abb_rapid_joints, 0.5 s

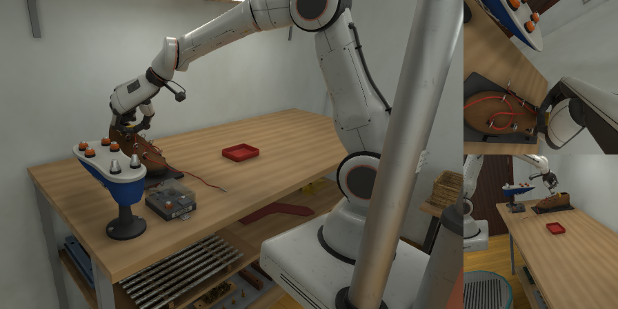R joints -21 20 93 21 36 -99, 701 287 123, 45 -16 -88, 20 98 -7, 0, tips 24 57 155, 26 75 158, 9 63 92, -14 60 81, -31 59 74. Torso joints 390. Base. Camera -253 597 445, 75 -55 -37, -58 -82 4
MoveAbsJ [-20.6,20.1,93.1,21.3,35.9,-98.9], vmax, fine, tool0;
g_MoveTo 0.0;
Set_thumb [24.2,57.3,155.4];
Set_index [26.4,74.8,157.8];
Set_middle [9.4,63.5,91.8];
Set_ring [-14.1,60.3,81.3];
Set_little [-30.9,58.9,73.9];
Set_torso [389.6];
Set_base [0.0,0.0,0.0];

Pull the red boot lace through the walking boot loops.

MoveAbsJ [-21.1,19.2,94.6,18.4,34.7,-91.8], vmax, fine, tool0;
Set_thumb [25.2,62.5,152.9];
Set_index [27.6,70.0,155.3];
Set_middle [9.4,63.6,91.8];
Set_ring [-14.7,59.8,81.6];
Set_little [-30.4,58.9,73.8];
Set_base [0.0,0.2,0.0];
